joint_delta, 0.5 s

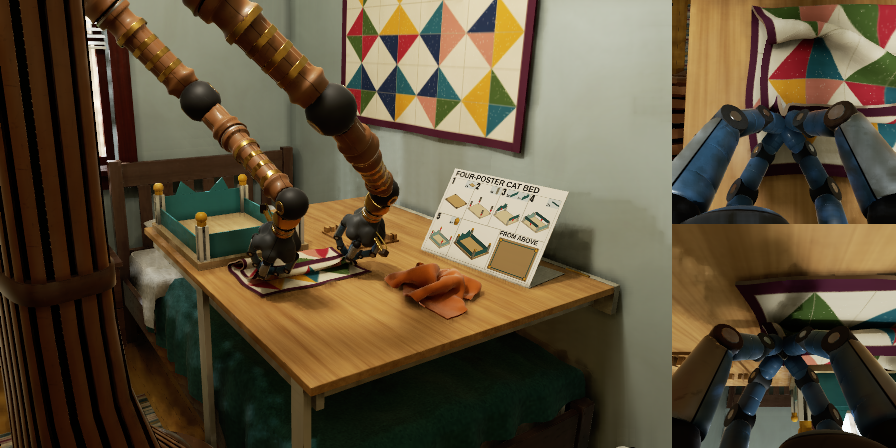R joints 45 49 -106 56 102 -41 -126, 694 -170 52, 12 56 -82, -57 71 40, 9, tips 0 -15 175, 13 -1 173, 0 14 174, -15 -1 174. L joints -24 44 -96 53 45 -95 -56, 419 -113 52, 12 56 -82, 81 42 41, 5, tips 0 14 175, 10 -1 173, 0 -10 173, -5 2 170. Torso joints 672. Base. Camera -493 -1335 645, 67 69 -29, 72 -69 2

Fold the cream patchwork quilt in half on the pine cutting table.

R552456562467563438356491t500516489i477501483m500475483r524501483 L406511540415526489495495t500483489i477501484m500523484r516498488 B500500500
